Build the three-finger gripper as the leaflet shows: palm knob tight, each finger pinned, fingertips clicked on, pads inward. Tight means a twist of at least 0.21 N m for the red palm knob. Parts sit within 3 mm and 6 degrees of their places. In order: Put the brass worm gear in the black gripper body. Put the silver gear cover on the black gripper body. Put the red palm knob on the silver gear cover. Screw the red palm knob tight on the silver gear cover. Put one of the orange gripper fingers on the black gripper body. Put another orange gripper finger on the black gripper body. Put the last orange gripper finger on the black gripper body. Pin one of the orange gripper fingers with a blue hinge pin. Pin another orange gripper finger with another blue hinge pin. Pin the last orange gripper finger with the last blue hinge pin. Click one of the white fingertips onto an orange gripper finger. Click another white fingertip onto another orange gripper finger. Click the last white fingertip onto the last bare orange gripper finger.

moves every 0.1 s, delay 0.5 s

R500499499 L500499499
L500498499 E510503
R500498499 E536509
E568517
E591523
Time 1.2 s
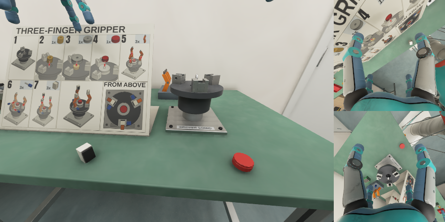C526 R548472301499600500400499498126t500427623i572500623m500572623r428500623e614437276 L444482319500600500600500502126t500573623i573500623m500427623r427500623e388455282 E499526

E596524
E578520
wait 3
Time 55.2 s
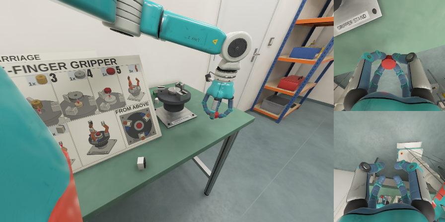C533 R615496231500600500400500503033t500477623i523500623m500523623r477500623e618447158 L543556336500600500550500586025t500517622i519500623m500479623r480500622e473484341 E544533

L466481525499470500500i477499487r521499489
L464493528499470500500i477499487r521499489
L463503529500470500500i477498487r521498489
L464508528500470500500i477498487r521498489
L468511524500474500500i477498487r521498489
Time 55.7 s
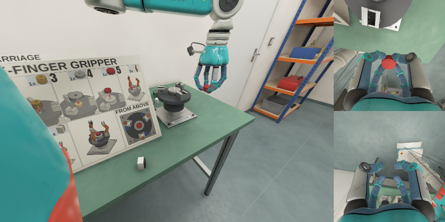C533 R615496231500600500400500503033t500477623i523500623m500523623r477500623e618447158 L533534344500600500497500600025t500517622i519500623m500479623r480500622e461472346 E544533

L475512518500479500500i477498487r521498489
L485507510500487500500i477498487r521498489
Li477498487r521498489
Li477498487r521498489
L500498499i477498487r521498489
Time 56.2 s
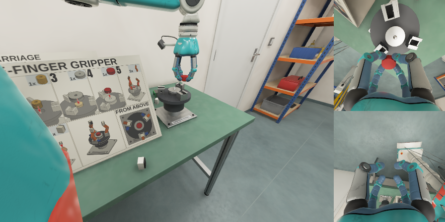C533 R615496231500600500400500503033t500477623i523500623m500523623r477500623e618447158 L516531357500600500448500586025t500517622i519500623m500479623r480500622e443469348 E544533

L500499499i477498487r521498489
L499503500i477498487r521498489
L499507500i477497487r521497489
L499508499i477497487r521497489
L499507499i477497487r521497489
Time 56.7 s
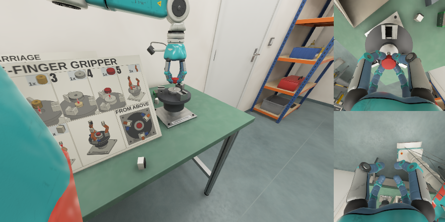C533 R615496231500600500400500503033t500477623i523500623m500523623r477500623e618447158 L507535364501600500428501569025t500517622i519500623m500479623r480500622e437470347 E544533

L499506499i477497487r521497489
L500506499i478497488r521497489
Li478497488r521497489
L500500499i477497487r521497489
Li477497488r521497489
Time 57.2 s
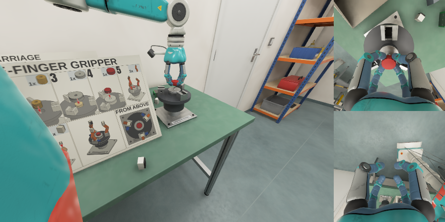C533 R615496231500600500400500503033t500477623i523500623m500523623r477500623e618447158 L507538364500600500428500569025t500517622i519500623m500479623r480500622e438471347 E544533

Li477497488r521497489
L500500500500504499500t500486493i478497488m500524487r521497489
L500500500500524500500t500487493i479496488m500523487r520496490
L500500499501546500500i479496489m500523488r519496490
L500500499501556500500i480496489r519496490e501498500
